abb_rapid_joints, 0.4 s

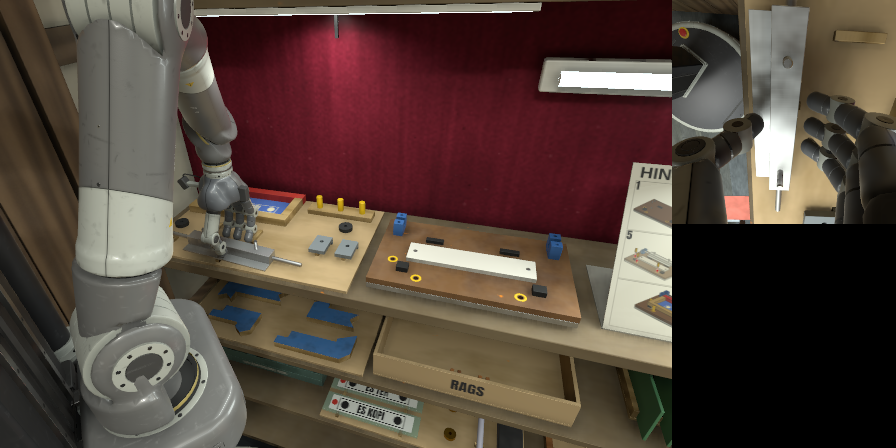R joints -6 15 54 124 -27 54 14, 283 352 49, -4 4 -100, 78 63 -1, 45, tips 0 -35 176, 30 33 178, 0 33 178, -30 33 178. Torso joints 628. Camera 116 -448 582, 42 73 -54, 85 -52 -5
MoveAbsJ [-5.9,15.2,54.5,124.3,-26.7,54.3,14.2], vmax, fine, tool0;
g_MoveTo 44.7;
Set_thumb [0.0,-35.1,175.7];
Set_index [30.3,32.7,177.9];
Set_middle [0.0,32.9,177.7];
Set_ring [-30.3,32.7,177.9];
Set_torso [627.8];

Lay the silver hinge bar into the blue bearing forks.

MoveAbsJ [-6.4,15.7,54.0,124.7,-27.1,53.2,15.1], vmax, fine, tool0;
g_MoveTo 44.1;
Set_thumb [0.0,-34.6,175.6];
Set_index [30.3,32.8,177.9];
Set_middle [0.0,33.0,177.6];
Set_ring [-30.3,32.9,177.9];
